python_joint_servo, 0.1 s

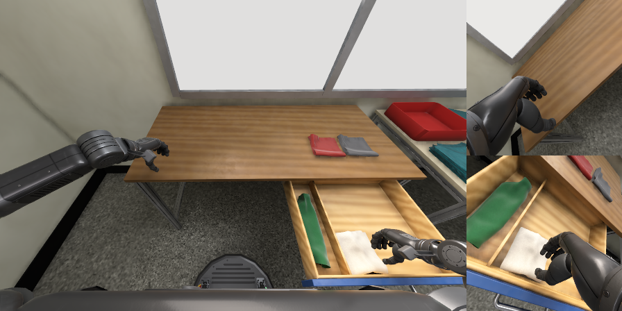R joints -50 38 43 116 58 -67 -9, 167 -506 828, -27 3 -96, 96 -8 -28, 31, tips 15 24 124, 21 70 125, 4 70 125, -13 70 122, -28 72 109. L joints 50 71 -56 124 50 -60 44, 438 271 994, 8 -2 -100, -97 21 -9, 56, tips 15 -11 125, 21 -82 125, 4 -83 126, -13 -83 121, -27 -85 109. Torso joints 358. Base. Head 0 49. Camera 70 -1 1447, 66 0 -75, 0 -100 0
right.servo_j([-0.865, 0.661, 0.757, 2.020, 1.008, -1.173, -0.154])
right.gripper.move(0.031)
right.move_thumb(0.015, 0.024, 0.124)
right.move_index(0.021, 0.070, 0.125)
right.move_middle(0.004, 0.070, 0.125)
right.move_ring(-0.013, 0.070, 0.122)
right.move_little(-0.028, 0.072, 0.109)
left.servo_j([0.872, 1.237, -0.977, 2.168, 0.867, -1.056, 0.764])
left.gripper.move(0.056)
left.move_thumb(0.015, -0.011, 0.125)
left.move_index(0.021, -0.082, 0.125)
left.move_middle(0.004, -0.083, 0.126)
left.move_ring(-0.013, -0.083, 0.121)
left.move_little(-0.027, -0.085, 0.109)
torso.move(0.358)
base.move(0.000, 0.000, 0.000)
head.move(-0.001, 0.849)

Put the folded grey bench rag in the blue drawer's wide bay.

right.servo_j([-0.849, 0.623, 0.800, 2.051, 1.028, -1.120, -0.187])
right.move_thumb(0.015, 0.023, 0.124)
right.move_ring(-0.012, 0.069, 0.122)
right.move_little(-0.028, 0.071, 0.109)
left.servo_j([0.875, 1.237, -0.976, 2.168, 0.871, -1.059, 0.762])
torso.move(0.356)
base.move(0.000, 0.000, 0.001)
